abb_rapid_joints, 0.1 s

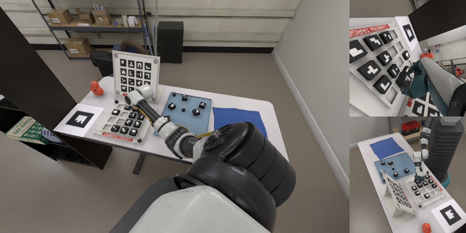R joints 28 15 74 24 -60 -50, 606 -349 91, 24 -32 -92, 80 60 0, 22, tips 15 21 124, 15 70 125, 7 45 62, -10 43 56, -22 42 51. Torso joints 415. Base. Head -50 51. Camera 44 -63 732, 40 -48 -78, -77 -64 0
MoveAbsJ [27.5,15.1,74.0,23.7,-59.8,-50.4], vmax, fine, tool0;
g_MoveTo 21.8;
Set_thumb [15.1,20.5,124.2];
Set_index [14.7,69.8,125.2];
Set_middle [6.7,45.0,62.4];
Set_ring [-9.9,42.8,56.0];
Set_little [-21.8,42.0,51.1];
Set_torso [415.0];
Set_base [0.0,0.0,0.0];
Set_head [-50.1,51.1];

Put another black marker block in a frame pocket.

MoveAbsJ [35.8,6.6,60.2,9.3,-52.8,-42.1], vmax, fine, tool0;
g_MoveTo 6.6;
Set_thumb [16.4,40.0,119.4];
Set_index [17.4,50.9,120.2];
Set_middle [6.7,44.4,63.0];
Set_ring [-10.0,43.4,55.7];
Set_little [-21.5,41.9,51.1];
Set_base [-0.1,0.0,0.0];
